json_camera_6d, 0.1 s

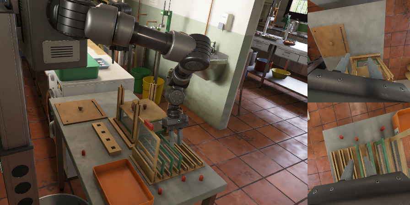R 98 179 1083, 5 98 17, -86 13 -50, 30. L -207 -238 1440, -12 89 44, 98 3 20, 52. Base. Camera 762, 12 -89 -45
{"right": {"position": [0.098, 0.179, 1.083], "rotation": [0.512, 0.118, -0.851, -0.858, 0.127, -0.498], "gripper": 0.030}, "left": {"position": [-0.207, -0.238, 1.440], "rotation": [-0.164, -0.458, 0.874, 0.979, 0.034, 0.202], "gripper": 0.052}, "base": [0.000, 0.000, 0.000]}

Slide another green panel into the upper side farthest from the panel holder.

{"right": {"position": [0.099, 0.180, 1.083], "rotation": [0.513, 0.121, -0.850, -0.857, 0.129, -0.499], "gripper": 0.030}, "left": {"position": [-0.207, -0.239, 1.441], "rotation": [-0.168, -0.462, 0.871, 0.978, 0.036, 0.207], "gripper": 0.052}, "base": [0.000, 0.000, 0.000]}
